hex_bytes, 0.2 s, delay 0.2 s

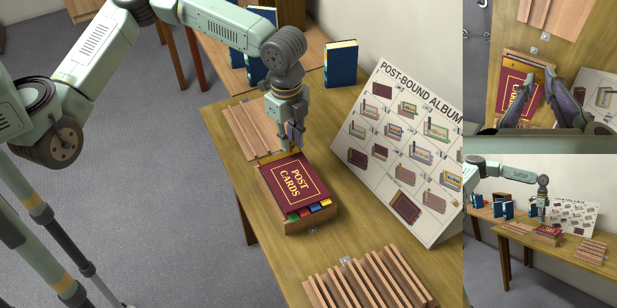R 29 705 712, -1 100 0, 80 1 61, 18. Camera 817, -11 71 70, 99 15 0

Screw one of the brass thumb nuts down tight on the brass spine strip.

80980681C7E87F178DFFF
